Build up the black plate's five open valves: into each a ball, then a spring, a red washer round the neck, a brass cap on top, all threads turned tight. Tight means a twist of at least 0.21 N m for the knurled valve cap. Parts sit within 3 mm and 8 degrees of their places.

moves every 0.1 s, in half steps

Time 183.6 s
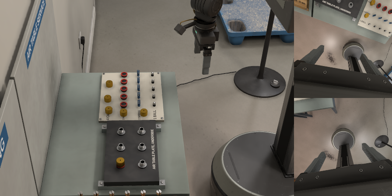C539 R579720693500600500488500599110e552637748 L543723577500600500488500599110e599642553

hold
R500494500 L500494500
R500480500e500482500 L500480500e500482500
R500466500e498466500 L500466502e500466500
R502462500e498460498 L500462502e498460500
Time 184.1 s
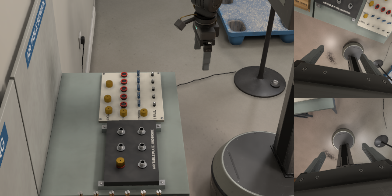C539 R578715693500600500488500599110e552633748 L543718577500600500488500599110e599638553

R502474502e498472498 L502472500e500470500
R500488502
hold
hold
hold
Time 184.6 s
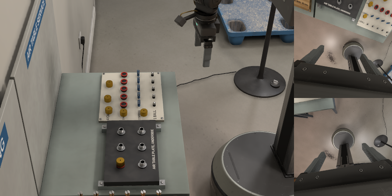C539 R578713693500600500488500599110e552630748 L543716577500600500488500599110e599634553

hold
B500500499
B500500493
B500500483
B500500470
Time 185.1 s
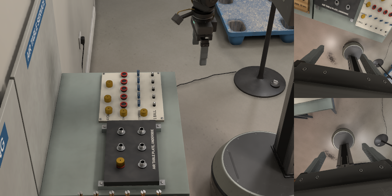C539 R579713696500600500491500600110e553630750 L540716580500600500491500600110e596634554

L498498506 B500500459
L498498508 B500500449
L498498506 B500500441
B500500433
R502500502 L500500502 B500500428
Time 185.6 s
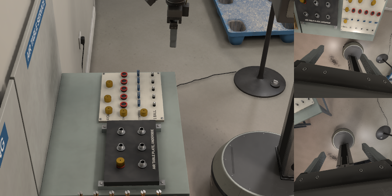C539 R583713712500600500512500599110e568630769 L520716608500600500512500599110e572634569

B500500423
B500500421
B500500420
B500500421
B500500425
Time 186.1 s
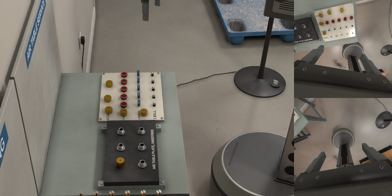C539 R593713733500600500540500591110e595630792 L503716651500600500540500592110e541634599

B500500430
B500500436
B500500445
B500500454
B500500464
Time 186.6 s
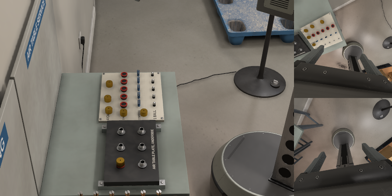C539 R605713746500600500559500581110e620630803 L499716684500600500558500581110e525634627

L500500496 B500500476
R498498496 B500500488
L500500494
hold
hold
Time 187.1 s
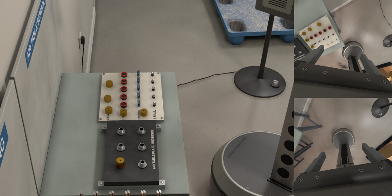C539 R606713747500600500561500579110e626630804 L499716689500600500561500579110e522634633

hold
hold
hold
L500500500500502500500
L500504498500506500500
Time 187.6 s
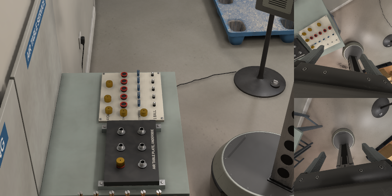C539 R606713747500600500561500579110e626630804 L499716689500600500562500579110e522634633

L498506498500510500500
L498510498500516500500
L498512500500522500500
L498516498502526498500
L496518498502530498500e490520494
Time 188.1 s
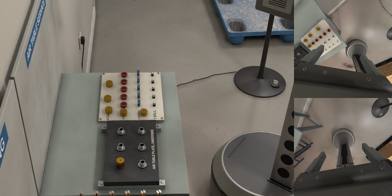C539 R606713747500600500561500579110e626630804 L499719688501600501575499566110e522636632

L496522496502536500500e488524496
L496526496502542500500e490522496
L496528496502546500500e490522498
L494530496502550500500e490522496
L494532494502554500500e490524494
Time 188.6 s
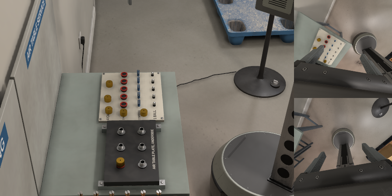C539 R606713747500600500561500579110e626630804 L497727687502600502595498530110e519642631

L496534492502558500500e490528492
L496536492502562500500e490530490
L494538490502564502500e490530490
L494540490504566502500e490530488
L496540488504570502500e490534488
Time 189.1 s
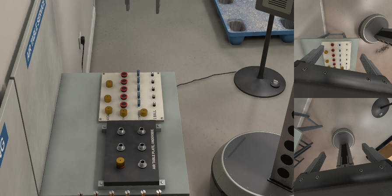C539 R606713747500600500561500579110e626630804 L496737685502600503596499472110e516649628

L496542488502570502500e492532488
L496544484502572502500e492534490
L496542484502572502500e494530484
L498542484504574502500e494534486
L498544482504574502500e496532482
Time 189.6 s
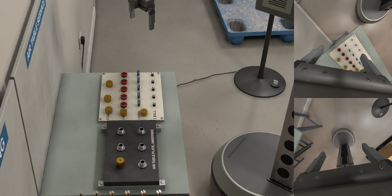C539 R606713747500600500561500579110e626630804 L495748681503600504559501419110e514658625

L498542480502574504500e496532484
L500542478502574504500e496536486
L500542478502572504500e498532484
L498540478502570504500e500530484
L500538476500570502500e500530484
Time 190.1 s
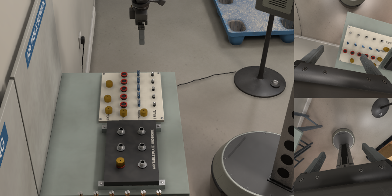C539 R606713747500600500561500579110e626630804 L495759675502600503497504400110e514666621

L500536476500566502500e500530486
L500536478502564504500e502524482
L502534478502562504500e504522480
L504532476500558502500e502520486
L502528476498556502500e502522486
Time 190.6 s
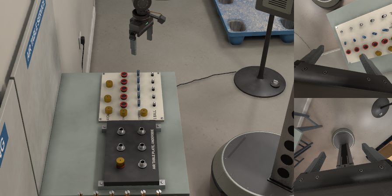C539 R606713747500600500561500579110e626630804 L495768669502600502443503418110e514673616

L500526478498552502500e502518488
L502526480500546502500e504518488
L502520482500542502500e504514486
L504520482498540502500e502516484
L502516484498536502500
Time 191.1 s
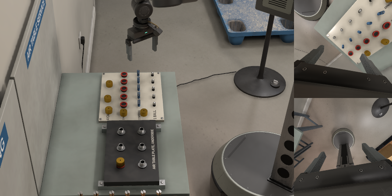C539 R606713747500600500561500579110e626630804 L496774664501600501415501447110e515678613

L502514486500528502500
L500512488500524500500
L500510490500520500500
L502508494500514500500
L502504496498508500500
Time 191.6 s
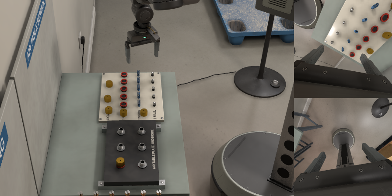C539 R606713747500600500561500579110e625630804 L496777661500600500407500463110e516679611

hold
L500500500
hold
hold
hold
L512502508500500500460
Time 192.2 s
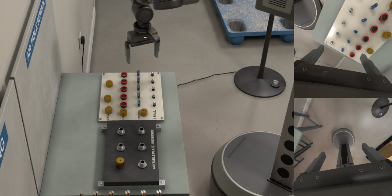C539 R606713747500600500561500579110e625630804 L496777661500600500407500464110e515679612

L526506518500500500460
L538520528500500500460
L542538530500500502460
L536562526500500500460
L526578520502500500460
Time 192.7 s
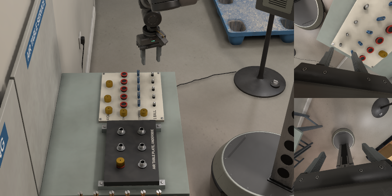C539 R606713747500600500561500579110e625630804 L505788668500600499407500464047e514683617

L514578510502500500471
L508566504
L502544500
L500528500
L500512500
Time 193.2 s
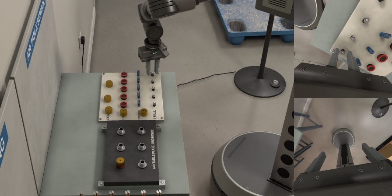C539 R606713747500600500561500579110e625630804 L506801669500600500407500464026e513692621

hold
hold
L502500500500502500484
hold
hold
hold
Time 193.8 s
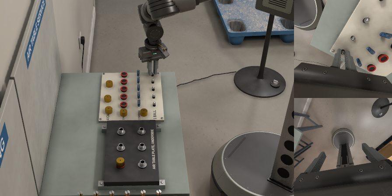C539 R606713747500600500561500579110e625630804 L506801669500600500406500465011e513693621

L500496500500500500497
L500484500
L500468498
L498454484
L496448464
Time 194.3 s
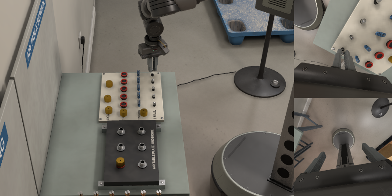C539 R606713747500600500561500579110e625630804 L506795667500600500406500465011e514689618

L491452436
L489462412
L487474396
L485484392
L485492390
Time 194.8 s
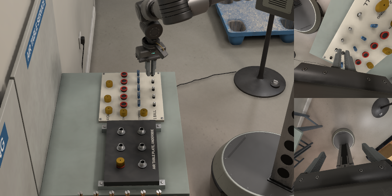C539 R606713747500600500561500579110e625630804 L503786644500600501406500465011e523684597

L485494392
L487496392
L487498392
L485500388
L485500390
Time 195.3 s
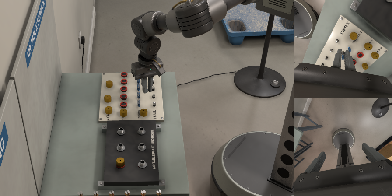C539 R606713747500600500561500579110e625630804 L500785616500600501406500465011e537684579

L485500388
L485500390
L487500390
L487500394e526504480
L487500404e518506488
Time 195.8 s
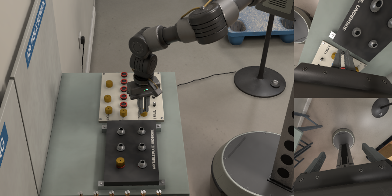C539 R606713747500600500561500579110e626630804 L496785586500600501406500465011e546684571

L489500418e510506492
L493498440
L496500464
L498498484
hold
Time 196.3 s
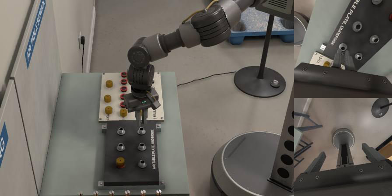C539 R606713747500600500561500579110e626630804 L495785572500600501406500465011e547685570

L500500500
hold
L500502500
L500510500
L502520500
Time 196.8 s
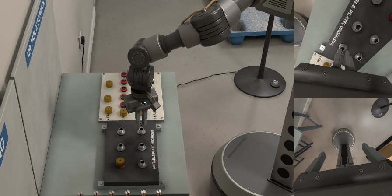C539 R606713747500600500561500579110e626630804 L495787572500600500406500465011e547685570

L504522500
L502518502
L500512500
L500508500
hold
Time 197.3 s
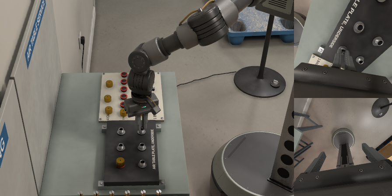C539 R606713747500600500561500579110e626630804 L495791572500600500406500465011e545685571

hold
hold
hold
L500500500500498500515
hold
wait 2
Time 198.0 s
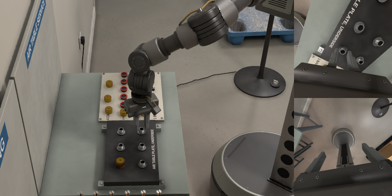C539 R606713747500600500561500579110e626630804 L495791572500600500407500464026e545685571

L500496500
L500488502
L502478508
L504480526
L508490548
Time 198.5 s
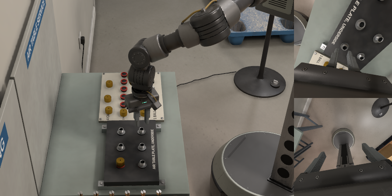C539 R606713747500600500561500579110e626630804 L495788576500600500407500464026e547685570

L511496574
L513498594
L515500604
L517500604
L517500606
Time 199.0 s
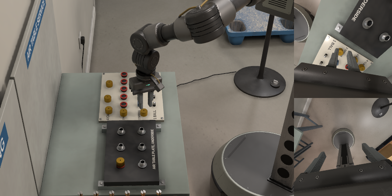C539 R606713747500600500561500579110e626630804 L499787601500600500407500464026e543684573

L517500606
L517500608
L517500608
L517502608e447498557
L517506606e447500565
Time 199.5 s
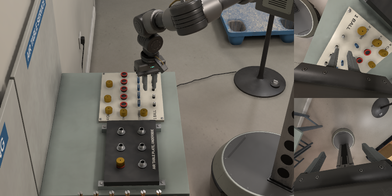C539 R606713747500600500561500579110e626630804 L503788629500600500407500464026e532685585

L515508608
L517514602
L515522594
L513532580
L507540554
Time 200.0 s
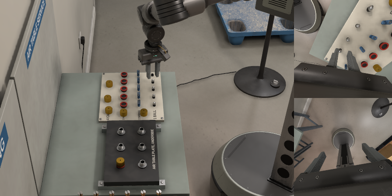C539 R606713747500600500561500579110e626630804 L506794654500600500407500464026e519688604

L504544530
L502536512
L502526502
L502514498
L500504500
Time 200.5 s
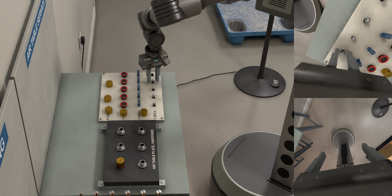C539 R606713747500600500561500579110e626630804 L507801656500600500407500464026e517693610

hold
hold
L500500500500500500483
hold
hold
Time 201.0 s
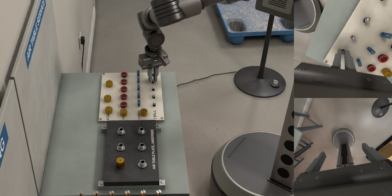C539 R606713747500600500561500579110e626630804 L507801656500600500407500464011e517693610

hold
L502496500
L500484500
L498468498
L494456484
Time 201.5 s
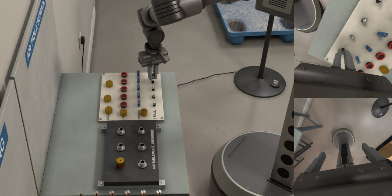C539 R606713747500600500561500579110e626630804 L506797656500600500407500464011e517691609

L490452466
L479456442e523470448
L471466420
L465476406
L465486400
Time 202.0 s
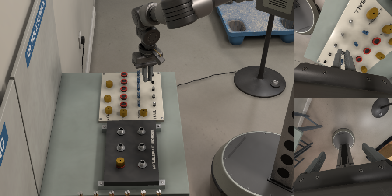C539 R606713747500600500561500579110e626630804 L500788637500600500407500464011e524685594

L463490398
L463494398
L463498398
L463500400498500500500
L463500398
